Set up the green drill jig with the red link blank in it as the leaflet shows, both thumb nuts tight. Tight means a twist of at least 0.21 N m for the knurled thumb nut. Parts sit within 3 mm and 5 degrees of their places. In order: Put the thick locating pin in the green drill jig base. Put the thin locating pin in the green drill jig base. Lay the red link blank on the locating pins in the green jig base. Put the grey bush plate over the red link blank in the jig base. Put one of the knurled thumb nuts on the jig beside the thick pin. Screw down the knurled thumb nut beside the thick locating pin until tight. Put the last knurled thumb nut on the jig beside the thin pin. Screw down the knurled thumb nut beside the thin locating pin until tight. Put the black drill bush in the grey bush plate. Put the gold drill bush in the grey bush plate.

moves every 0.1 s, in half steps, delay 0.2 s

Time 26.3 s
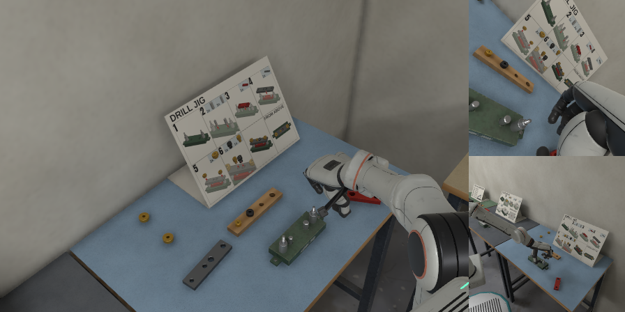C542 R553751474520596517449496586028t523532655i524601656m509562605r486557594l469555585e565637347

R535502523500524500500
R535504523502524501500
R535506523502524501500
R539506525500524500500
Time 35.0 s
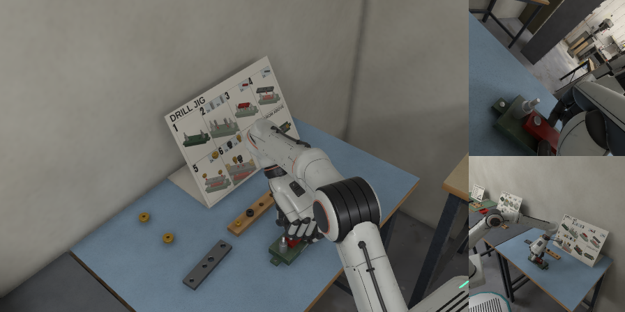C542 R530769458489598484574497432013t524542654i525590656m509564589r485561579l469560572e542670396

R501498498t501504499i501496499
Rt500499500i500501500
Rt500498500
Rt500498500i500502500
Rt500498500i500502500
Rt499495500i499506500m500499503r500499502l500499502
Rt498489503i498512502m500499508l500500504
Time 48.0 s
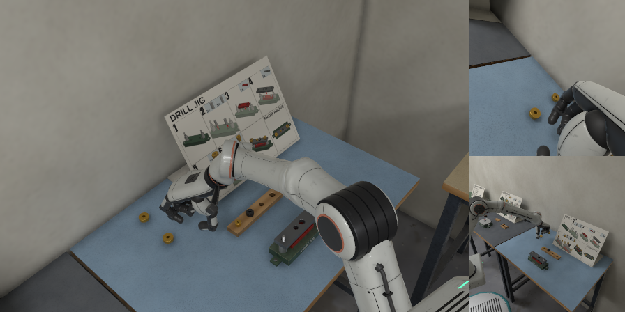C542 R458760462502600498407502536026t523534654i523599656m509562605r486557594l469555584e539653374

R472534501
hold
hold
R504498500501500503500
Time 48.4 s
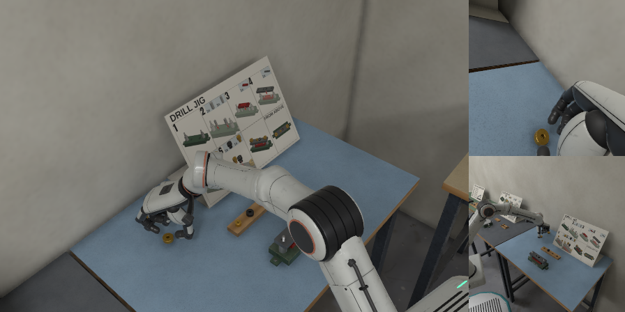C542 R443769462502600499404502530026t523534654i523599656m509562605r486557594l469555585e530661380

hold
hold
R504512500499500502500t501504500i500497500
R504526500t501506500i500495500
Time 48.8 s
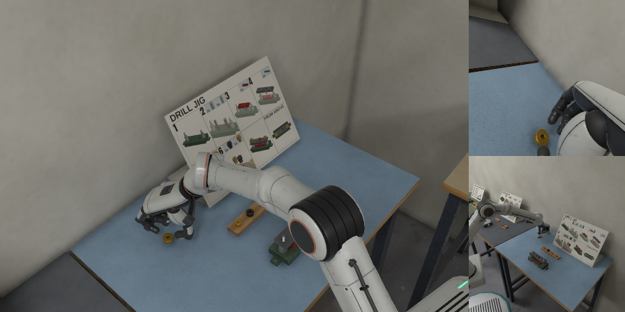C542 R443769462500600500404501530026t523534654i523599656m509562605r486557594l469555585e531661380

R504530500i501495500
R502520501i501495500
Rt500502500i500495500
R503500499i500495500
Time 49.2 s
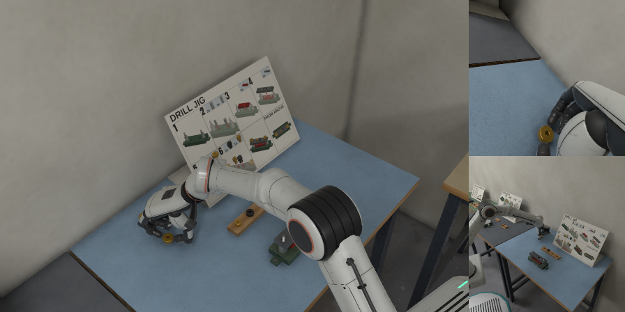C542 R444774462500600499404500529019t524539654i524595656m509562605r486557594l469555585e530662382

Rt500502500i500495500
Rt501503500i501495500
Rt500503500i500501500
Rt500501499i500497498
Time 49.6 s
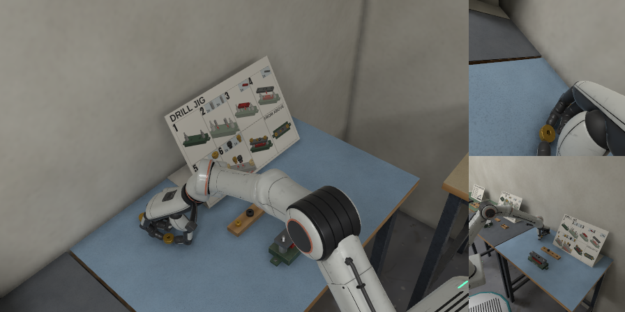C542 R444775462500600499404500530014t524541654i525590657m509562605r486557594l469555585e530663382

R503494499t500507497i501492496m500500496r500500496l501501497
R507472499t501512495i502486494l501501496
R520446501500498500500t501513495i502486494m500500495r500500496
R552428505500496500500t502515495i503486494m500500495r500500496l501501496
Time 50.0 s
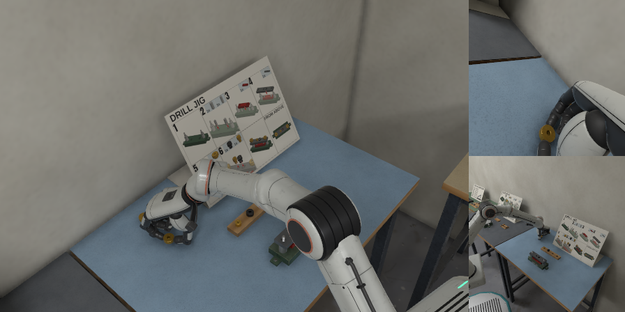C542 R444775462500600499404500530012t524542654i525589656m509562604r486557593l470556584e530663382

R587426508500494500500r500500496
R610436511498492499500m500500496r500501496l501501497
R620452514498492499500i502486494m500500496r500501496l500501497
R624466514496490498500
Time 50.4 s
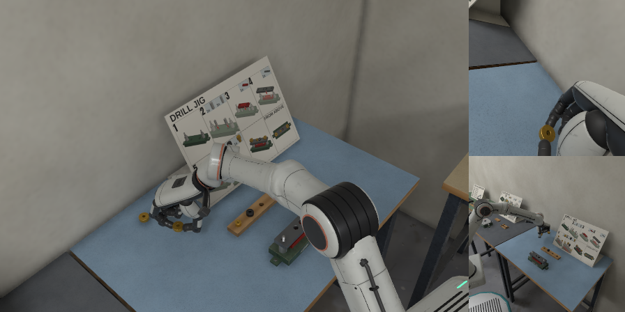C542 R454761463499600500404499527010t524543654i526587656m509562598r486558587l470557579e537656378

R627472513496490498500m500500496r499501496l500501497
R625478512496490498500m500500496r499501496l500501497
R629482513497490496500
R628488514497490496500m500502498r500502498l500501498
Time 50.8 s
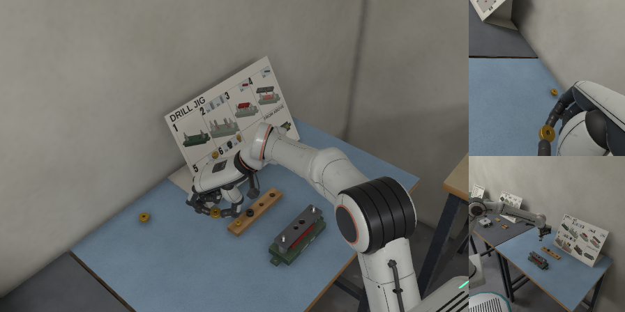C542 R480753466499600500402499520010t524543654i525587656m509562593r486558583l470558575e549650375

R628492514496490498500
R628494514496490498500
R628496514497490496500
R627502513497490496500
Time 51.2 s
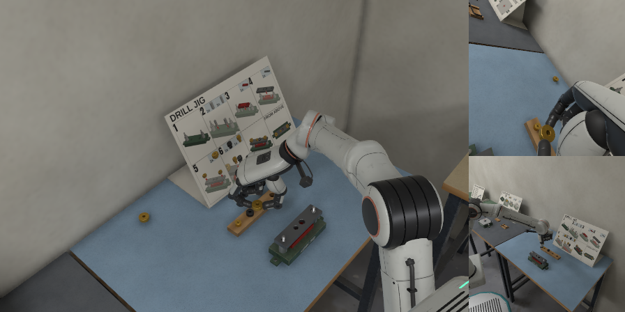C542 R508750469499600500401499513011t525543654i525587656m509564590r486560580l469560572e559648375

R619508511499492497500
R593516509499494497500
R561520505497496496500
R529514502
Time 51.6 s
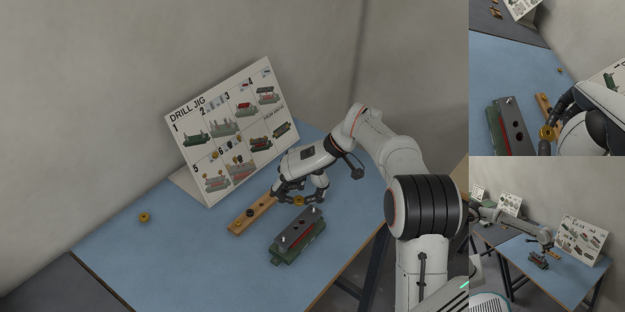C542 R535750472499600500400499506011t525543654i525587656m509564590r486560580l469560572e567650378

R510504498499498497500
hold
hold
R498502499494500499500
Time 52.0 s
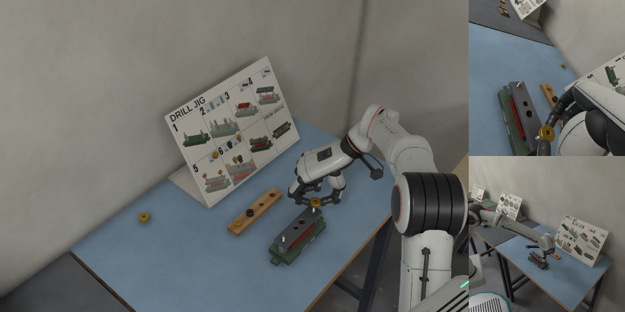C542 R543753473499600500400499504011t525543654i525587656m509564590r486560580l469560572e570652381

R497504501491500500500
R497508501
R498510499
R499514497
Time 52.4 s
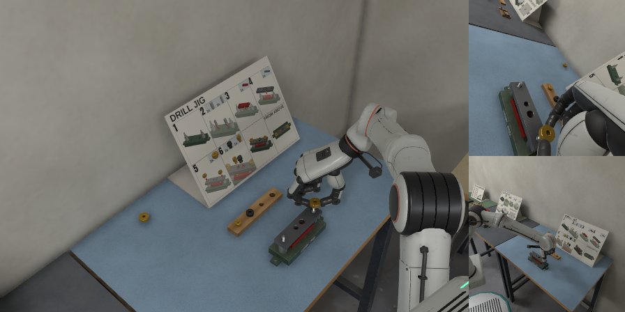C542 R543754473500600496400500504011t525543654i525587656m509564590r486560580l469560572e570653383

R501516498500506500500
R504508497500540500500
R504500497500574500500
R505500496503588499500
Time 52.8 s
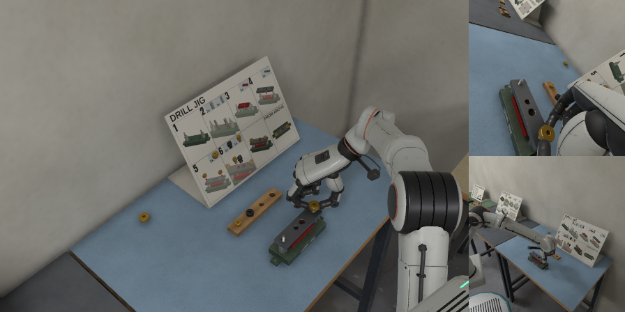C542 R542757473500600495400500505011t525543654i525587656m509564590r486560580l469560572e570654384

R505498496503584499500
R505498496503552499500
R502498496504520500500
hold
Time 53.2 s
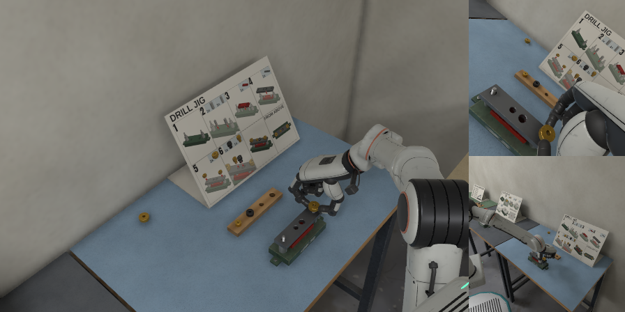C542 R543758473497600495420501560011t525543654i525587656m509564590r486560580l469560572e569645369

hold
R501500498t501511496i501489496
Rt500504499i500496499
Rt500499500i500501500
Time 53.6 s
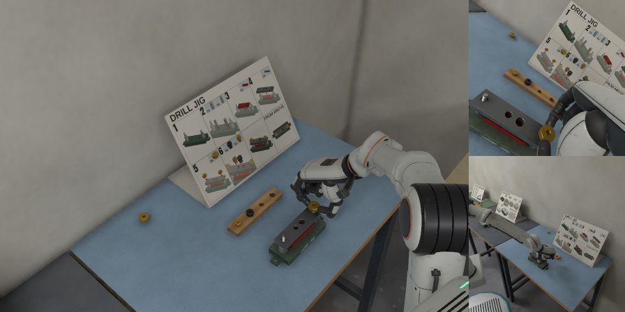C542 R543757473497600496426500567011t525543654i525587656m509564590r486560580l469560572e568643366

Rt500499500
Rt500498500i500501500
Rt500498500i500502500
Rt500496501i500504500
Rt500496500
Rt500499500i500503500m500499502r500499502l500499502
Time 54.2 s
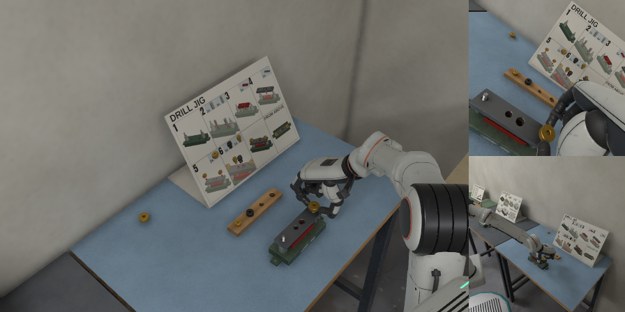C542 R543758473497600497426500567015t524541655i525590657m509564590r486560580l469560572e568643366

Rm500499508r500496504
R502498496m500497511r500498508l501497507
R507496490502500496500i499500500m500498510r500499506l502496506
R513496484506502494500m500500507r500500504l501498507
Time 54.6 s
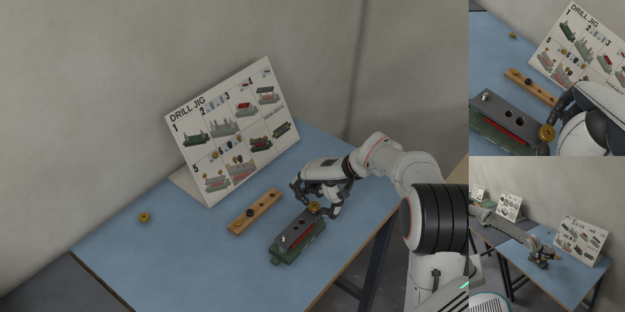C542 R543758473497600497426500567019t524538655i525594657m509563592r486559582l469559574e568643366

R520496492m500501504r500500503l500499506
R528498503r500500503l500500504
R541500508i501495498r500500503
R541500513i501494498r500500503
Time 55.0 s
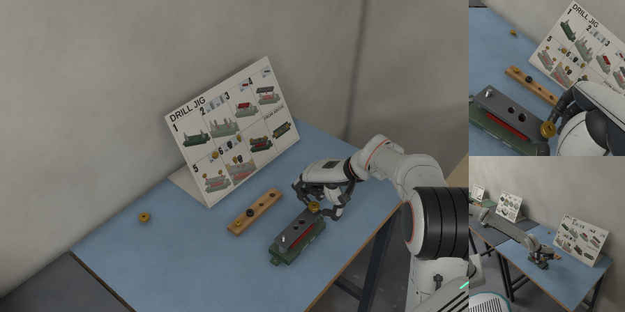C542 R545757471500600499426500568020t525539655i523598658m509562604r486557588l470556582e568642363

R491500538i501494498
R441500559i500499500m500500501r500500502
R444500524i500501500
R473498474l501500501
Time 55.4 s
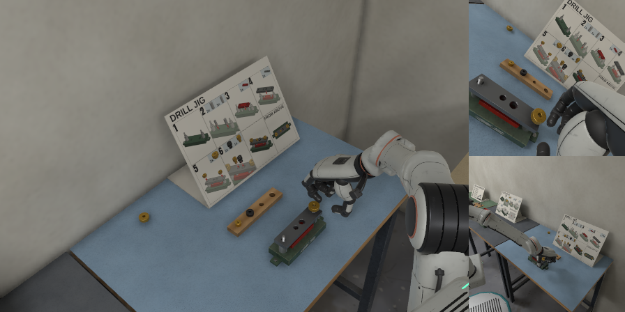C542 R550757476499600499426500568018t525538655i524593656m509562604r486557592l470555584e570644368

R480494453
R467498455502500501500
R450498466
R454498475t505507498
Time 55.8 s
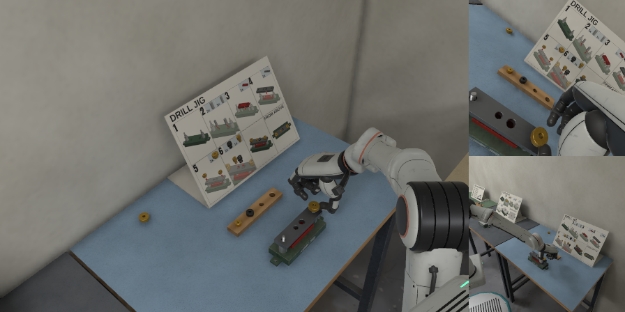C542 R542758476500600499426501567021t521536655i524594656m509562605r486557593l470555585e567644367

R507498458t503508498
R558500438t501503499
R556498471t499500500
R527498521
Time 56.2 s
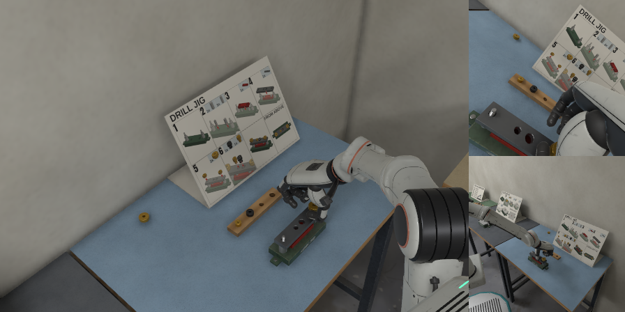C542 R536758468501600499426501567017t525540654i524594656m509562605r486557594l470555585e566641361

R521502545t499499500
R537500545i499501501
R555500534i499497500
R548500521i500493499
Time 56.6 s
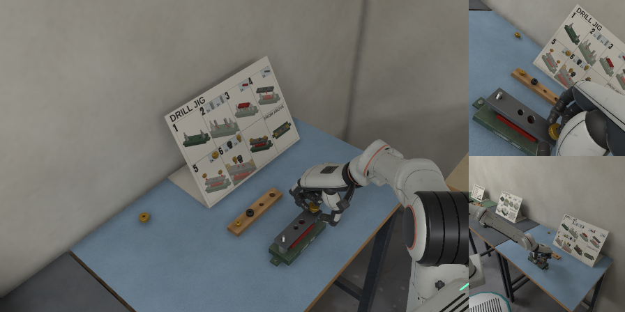C542 R543758468499600499426500567019t525540654i525598657m509562605r486557594l470555585e568641361

R493498539i500494498
R441498559i500498499
R445500523i500501500
R473498474i500501500
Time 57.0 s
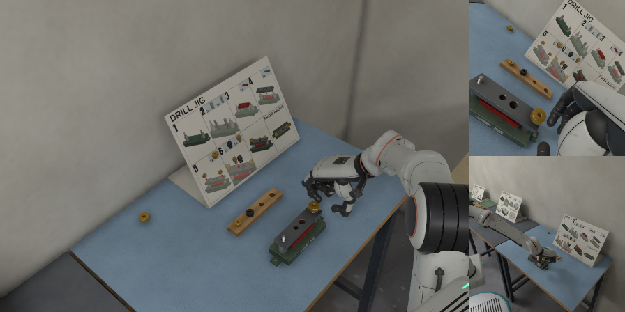C542 R550757477499600499426500567018t525539654i524594657m509562605r486557594l470555585e570644368

R480494453
R466498453
R450498466t504503500
R453498477t505506499
